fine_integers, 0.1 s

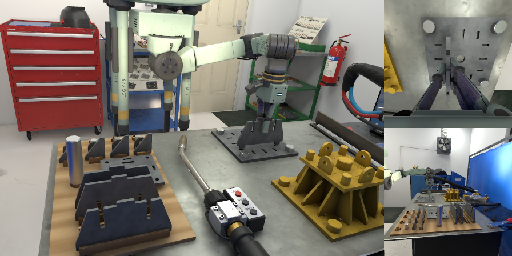R 591 219 89, -1 0 -100, -100 1 1, 6. Base. Camera 1265 -314 432, -84 36 -40, 36 93 8
59061,21888,8877,22047,-22299,-49,572,0,0,0

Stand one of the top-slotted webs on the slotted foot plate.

59061,21888,8678,22060,-22305,-46,39,7,1,2
